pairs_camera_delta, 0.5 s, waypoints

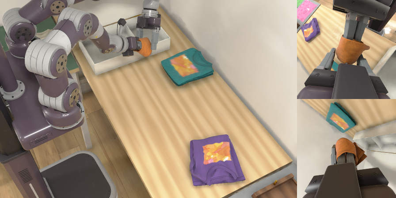R -30 -226 1566, 60 -7 80, -79 9 60, 7. L -10 -228 1588, -11 98 16, -80 -18 57, 69. Base. Camera 1313, 0 -63 -78

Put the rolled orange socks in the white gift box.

R: position x=+0 y=+0 z=+1 grip=-7 | L: position x=-1 y=+12 z=+2 rotation rx=-0.2 ry=-0.2 rz=-0.2 grip=-3 | base forward=+0 left=+0 turn_left=+0.0
